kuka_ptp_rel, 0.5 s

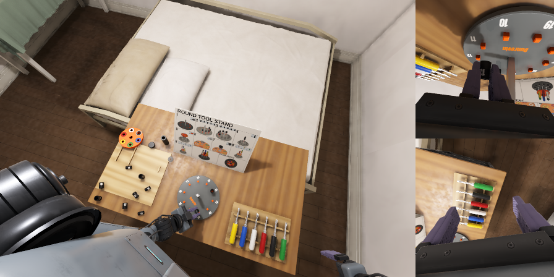R joints 79 83 -108 123 -66 -17 -7, 299 -400 318, 0 0 -100, -71 -71 0, 94. L joints -30 25 -56 94 31 -19 9, 153 70 78, 55 -26 -79, 42 91 0, 19. Torso joints 743. Base. Camera 204 34 1010, 29 22 -93, 61 -79 0

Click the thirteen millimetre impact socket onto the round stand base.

R: PTP_REL {A1 -0.06, A2 0.01, A3 -0.06, A4 0.03, A5 0.08, A6 -0.05, A7 -0.01}
L: PTP_REL {A1 6.74, A2 -12.91, A3 1.89, A4 -16.73, A5 6.03, A6 12.52, A7 5.22}
L: GRIP(0.2)
